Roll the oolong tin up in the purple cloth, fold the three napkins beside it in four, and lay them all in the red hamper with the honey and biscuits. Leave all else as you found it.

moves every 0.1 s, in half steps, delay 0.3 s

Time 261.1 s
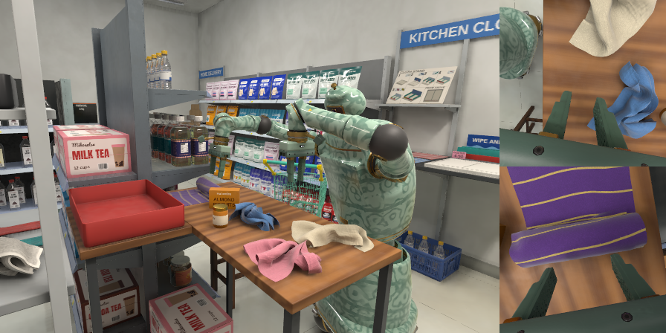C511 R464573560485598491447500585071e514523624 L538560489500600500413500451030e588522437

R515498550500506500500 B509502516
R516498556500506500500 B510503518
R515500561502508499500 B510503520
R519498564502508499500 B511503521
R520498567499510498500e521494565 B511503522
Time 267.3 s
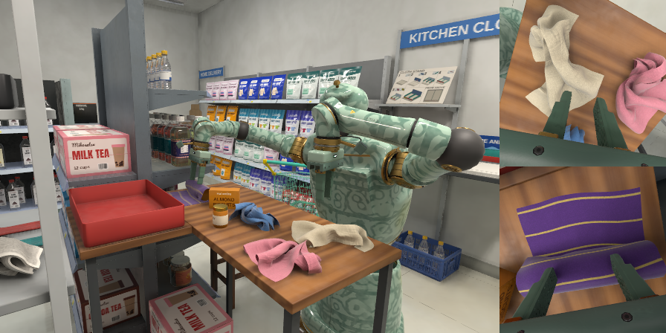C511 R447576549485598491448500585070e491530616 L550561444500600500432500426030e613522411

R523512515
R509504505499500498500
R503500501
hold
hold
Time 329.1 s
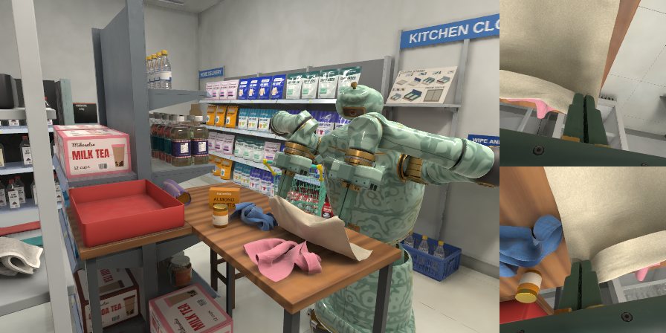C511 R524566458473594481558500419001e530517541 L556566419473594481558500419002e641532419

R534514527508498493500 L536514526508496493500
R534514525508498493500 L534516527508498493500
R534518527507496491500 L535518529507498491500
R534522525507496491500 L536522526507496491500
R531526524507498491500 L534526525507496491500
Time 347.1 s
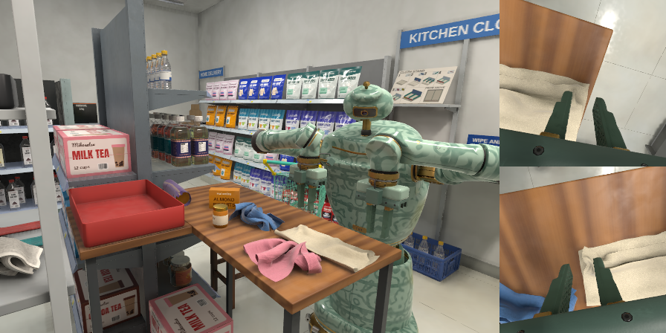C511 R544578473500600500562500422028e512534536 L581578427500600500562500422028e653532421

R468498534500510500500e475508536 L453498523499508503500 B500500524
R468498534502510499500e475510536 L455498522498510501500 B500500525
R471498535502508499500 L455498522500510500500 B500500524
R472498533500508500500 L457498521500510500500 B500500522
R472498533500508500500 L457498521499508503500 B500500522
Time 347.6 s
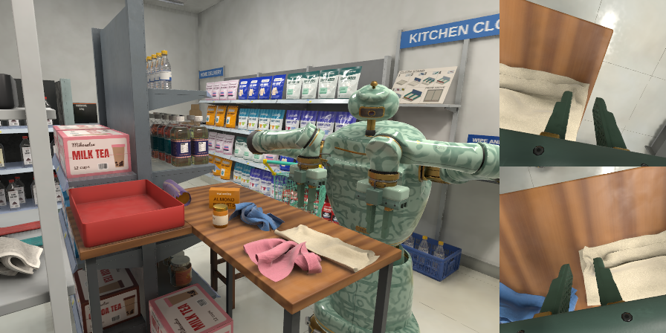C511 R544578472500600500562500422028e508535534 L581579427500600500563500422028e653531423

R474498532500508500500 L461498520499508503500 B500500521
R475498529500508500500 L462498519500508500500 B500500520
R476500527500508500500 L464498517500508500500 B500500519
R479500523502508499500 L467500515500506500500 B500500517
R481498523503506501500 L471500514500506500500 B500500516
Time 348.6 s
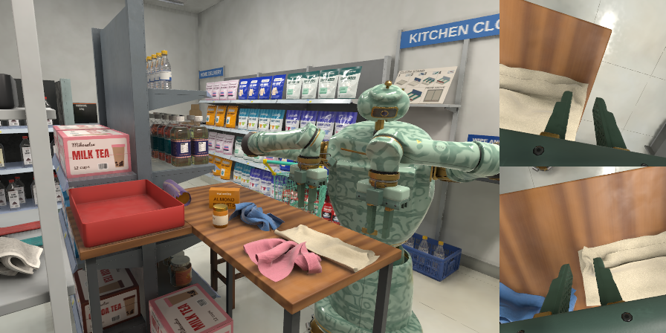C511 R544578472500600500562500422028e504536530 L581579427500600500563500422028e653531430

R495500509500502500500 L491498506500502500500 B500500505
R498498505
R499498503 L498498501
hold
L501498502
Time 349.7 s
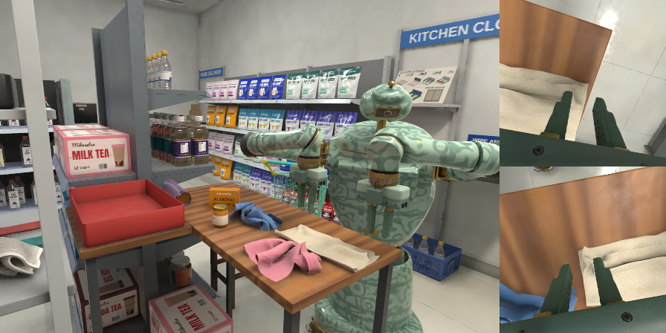C511 R544578472500600500562500422028e503536530 L581579427500600500563500422028e653531431

R491492493502534499500
R491492493502534499500 L501496502
R492492490501534502500 L501496502501500502500
R493492492501534502500
R493494492500534500500 L500496500498500501500
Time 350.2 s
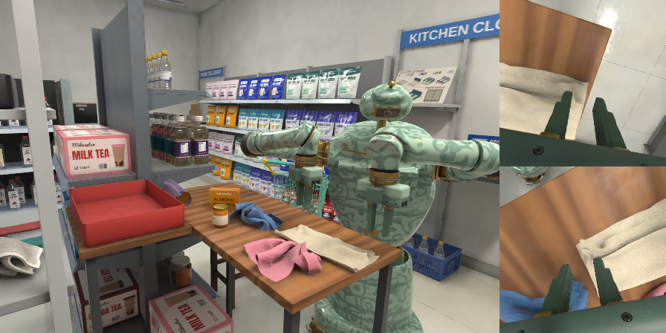C511 R542576470500600501537501407028e503536529 L581578427500600499563500422028e653531431

R491494493500534500500 L500496500498500501500
R493494492500534500500
R494494490500534500500
R492496490500534500500 L501498502
R493494492500534500500 L501496502499500503500
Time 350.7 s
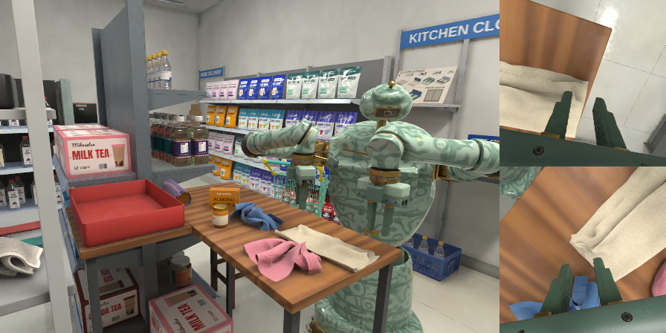C511 R539574468501600502502502400028e504536528 L581577426499600499563500422028e654530431

R494494491501534502500e504508490
R494494491501534502500
R494498491502534499500 L500498500
R494498491502534499500 L498496501498502501500
R494496491500534500500
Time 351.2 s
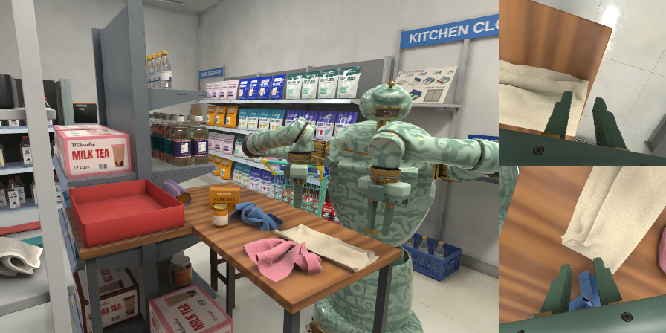C511 R537573465501600503470503405028e505537526 L581577427497600499563501422028e654530431

R494494490500532500500
R496496489500532500500
R496498491501534502500
R496498491501534502500
R494496491500534500500 L500498500499500503500
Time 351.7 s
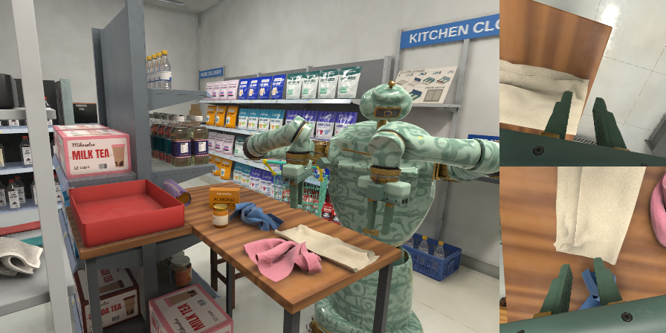C511 R535572462503600503442505419028e506538524 L580576426497600498562500422028e654530431

R496498491500534500500
R496498491500534500500
R496498489500534500500
R496498489500534500500
R498498490501532502500 L499498503498500501500
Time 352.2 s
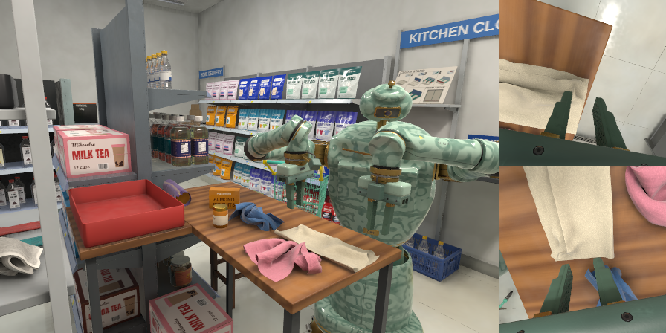C511 R534572460504600503421505439028e507539522 L580576426496600497562500422028e655530431

R500498489503532501500 L497498503
R499500486503532501500 L496498506
R500500483501532502500e509492490 L493498509
R502500482501532502500e511486489 L492500512
R503500481500532500500 L491498514499500503500
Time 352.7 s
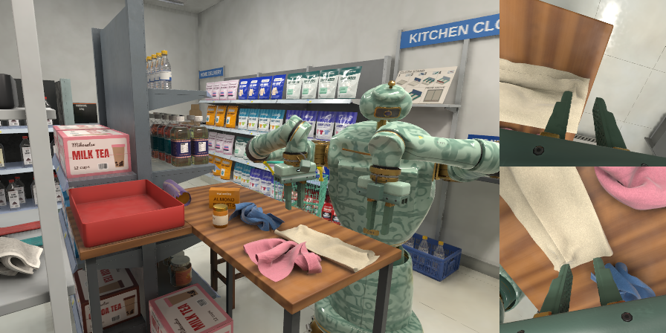C511 R533572456504600504406505466028e508539520 L580576427496600497562500422028e655530431

R505502479502532499500 L489500515
R504502477503532501500 L485500517
R506502476503532501500 L484500519
R506502476501532502500e518494480 L485498521
R507504474501532502500e519494482 L485500521
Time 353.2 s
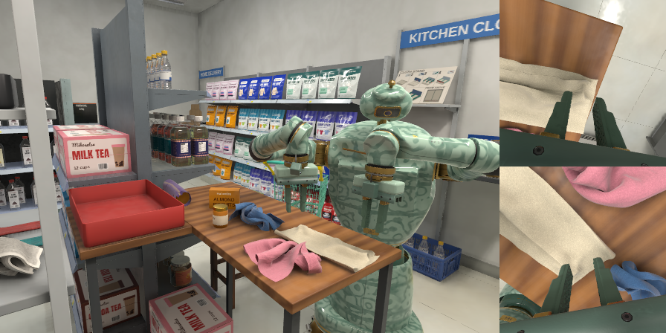C511 R533573450505600504400505499028e512538514 L577576430495600496562500422028e652530432

R509502473501532502500 L483500522
R507502476501532502500 L483500522499500503500
R507504476501532502500 L483500522
R509504475500532500500 L483500522
R508506477500532500500 L482502520
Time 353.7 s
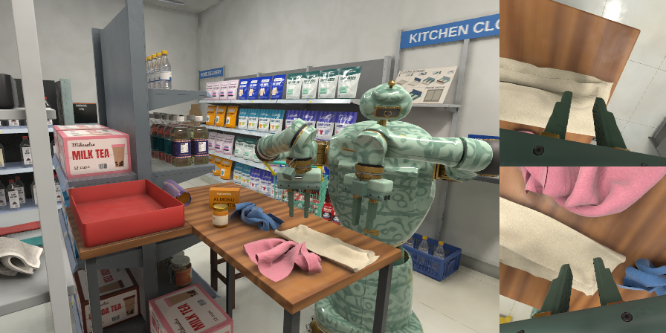C511 R535574444505600505404504526028e517537510 L573577435495600496562500422028e648529433

R509506479503532501500e521496483 L482502520
R509504479503532501500 L484500519498500501500
R510504481501532502500 L486500519
R509506484501532502500 L486502519
R509508486501532502500 L486502514
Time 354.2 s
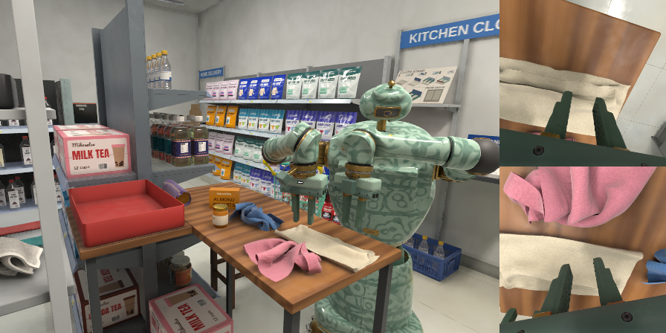C511 R537576437507600506418502557028e524537503 L567577441494600496562501422028e643529436

R508508488501530502500 L487502511
R509510490500518500500 L489506511499500503500
R507514491 L491512510
R506520493 L490520508
R506526493500500500500 L490526506
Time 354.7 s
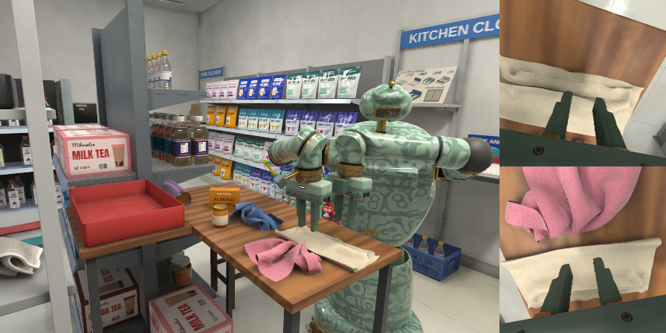C511 R539578433507600505435500576028e528539500 L564578444494600495562500422028e640529438

R506528493 L490530506
R507526495 L491530506
R504516499 L495518504
L499504503500500500500
R501498502
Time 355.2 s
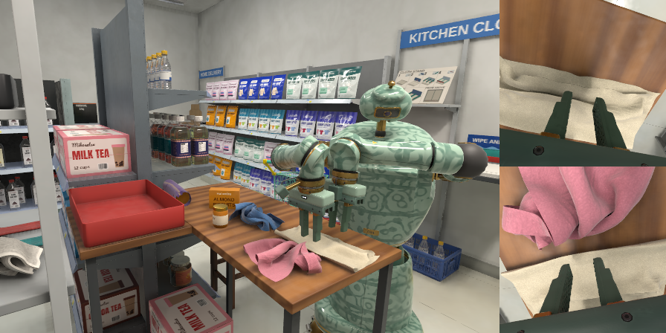C511 R540584431507600505438500578028e530543498 L561584446493600495562500422028e637533438

hold
L501500502
R500508504 L497508503
R499514509 L494514507
R497518510 L494518507
R501516508 L496516506
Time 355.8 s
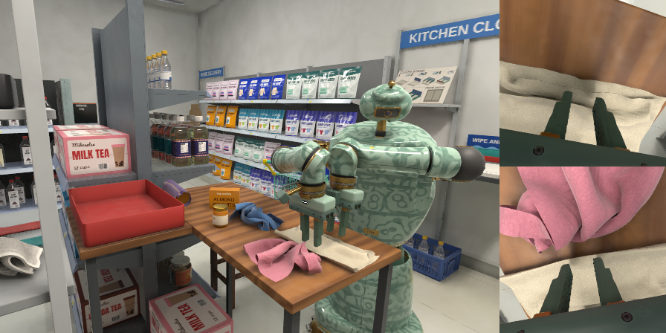C511 R541586430507600505438501578028e530544498 L560587446493600495562501422028e636534438

R501514504 L499512503
R501510502 L501510502
R501510502 L501510502
R501508502 L501508502
L501504502
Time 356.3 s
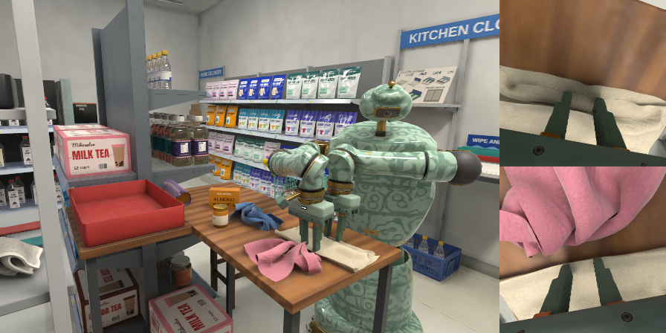C511 R540591432507600505438500578028e527548500 L559591448493600495562501422028e635537438

hold
hold
R500502500 L502500499
R500504500
hold
L500502500
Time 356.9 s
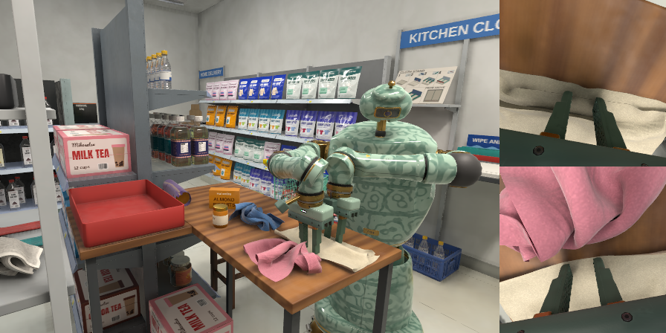C511 R540593432507600505438500578028e527549500 L559593448493600495562501422028e635538438

hold
hold
R501502502500500500495 L500500500500500500496
hold
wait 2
R500502500500500500495 L500502500500500500494
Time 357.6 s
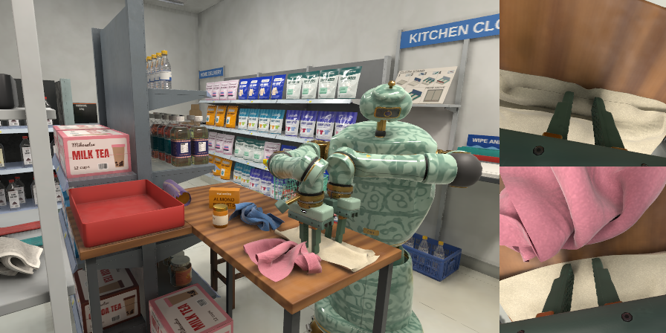C511 R540593432507600505438500578023e527549500 L559593448493600495562501422024e635538438

hold
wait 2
R501502502500500500494 L501500502500500500495
hold
hold
L500502500
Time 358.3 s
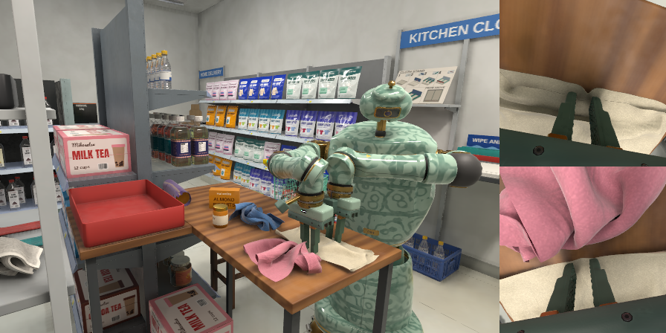C511 R540593432507600505438500578013e527549500 L559593447493600495562501422014e635538438

R500502500500500500493 L500502500500500500493
R500502500500500500493 L500500500500500500493
R503504501500500500495 L500502500500500500495
hold
hold
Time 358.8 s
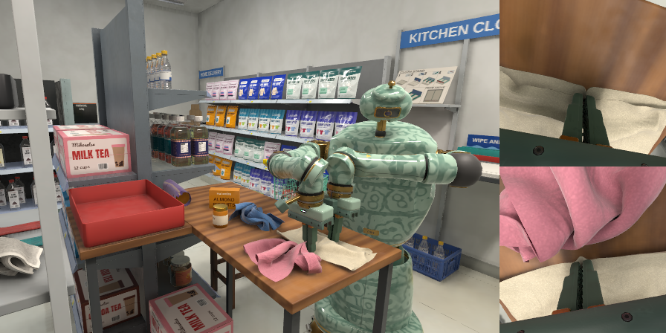C511 R540593432507600505438501578003e527549500 L559593447493600495562501422003e635538438

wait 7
R501492502 L501496502
R501480502502500499510 L501494502
R500478500499500503500 L500492500496500506500
R503484501495500504510 L500494500491500510500
R503490503496500506500 L500496500492500512500
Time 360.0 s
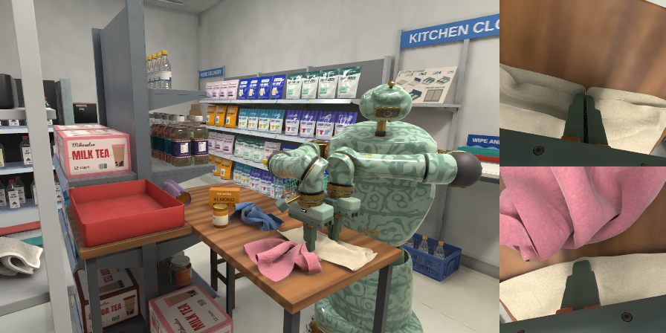C511 R540592432507600505438500578000e527549500 L559593447493600495562501422001e635538438

R503492503496500506510 L500498500492500512500
R506494504496500506500 L503498501490500513500
R504496505496500506500 L501498504492500512500
R504498505497500503500 L501498502495500509500
L501500502
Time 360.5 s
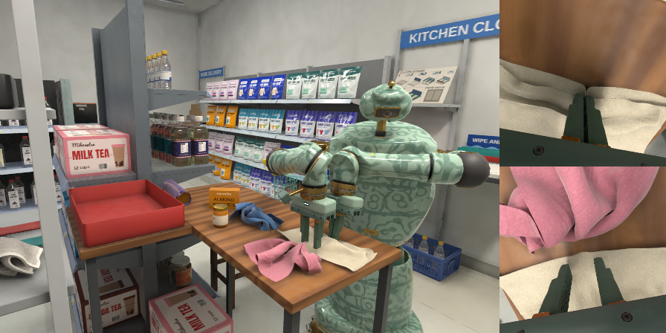C511 R541588432502600501438500578030e525546501 L559592447482598487562501422001e639538436

hold
hold
R500504500
R497512499
R497514499
R500512500
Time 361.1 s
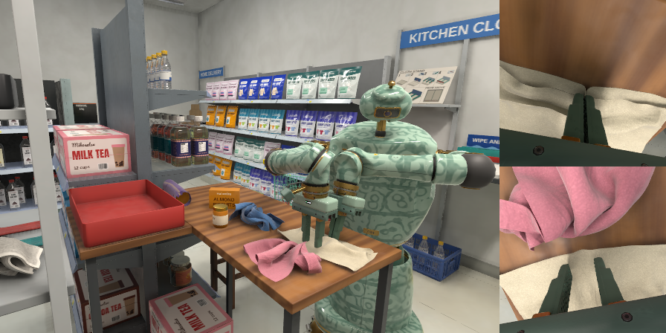C511 R542588433500600500438500578030e525547502 L559592447479597485562502422001e641538435

R501510502
R501510502
R500508500
R500506500
hold
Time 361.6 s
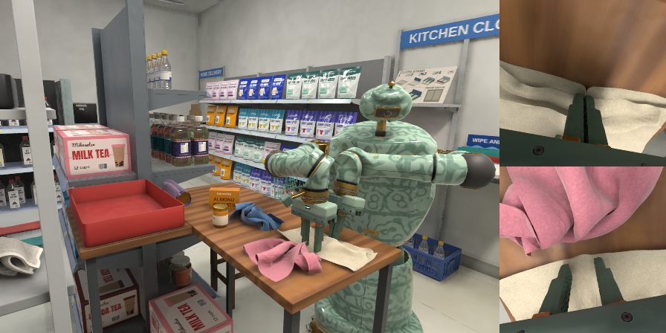C511 R541592432500600500438500578030e525549502 L559592447479597485562502422001e641538435

R501502502
hold
hold
R501502502500500500494
hold
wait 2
